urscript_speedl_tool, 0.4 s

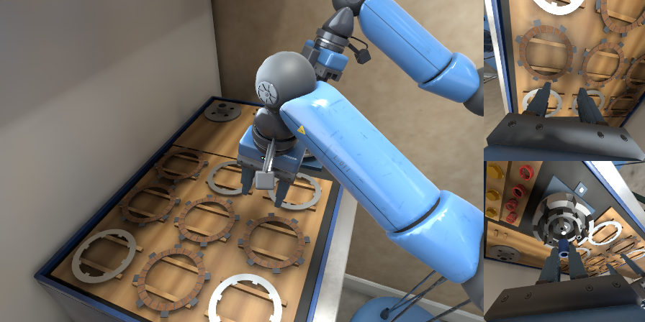R 114 343 609, -39 91 -16, 38 0 -92, 20. L 16 393 386, -13 98 12, -91 -17 38, 52. Base. Camera 476, -4 64 77, 100 6 0

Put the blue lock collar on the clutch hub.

speedl(in_tool([0.024, 0.008, 0.027, 0.01, -0.01, 0.00]), a=5) # right
rq_move(227) # right
speedl(in_tool([0.000, 0.000, 0.000, 0.00, 0.00, 0.00]), a=5) # left
rq_move(115) # left
set_base([0.000, 0.000, 0.000])
